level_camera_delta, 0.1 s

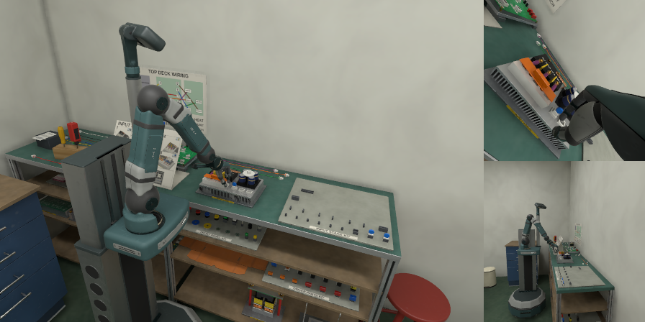R -41 750 1245, 26 97 -2, 39 -9 92, 7, tips 15 31 124, 15 63 126, 6 43 74. Base. Camera 867, 2 45 89, 100 -4 0

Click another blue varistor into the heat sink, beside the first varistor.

R500500500500500500501t500500500i500500500m500500500 B501500500
